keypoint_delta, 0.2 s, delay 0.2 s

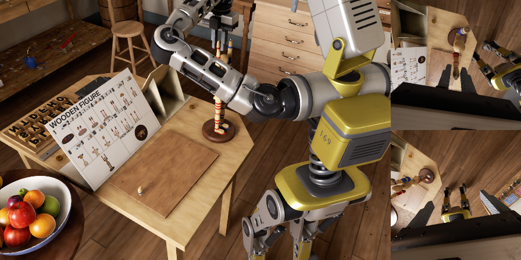R 392 437 1089, 0 100 0, 96 0 27, 110. L 83 541 1008, 0 100 0, 84 0 -53, 23. Base. Camera 983, 0 68 73, 100 0 0

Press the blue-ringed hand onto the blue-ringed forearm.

R500500500 L494456493501500501501500501 B500500500
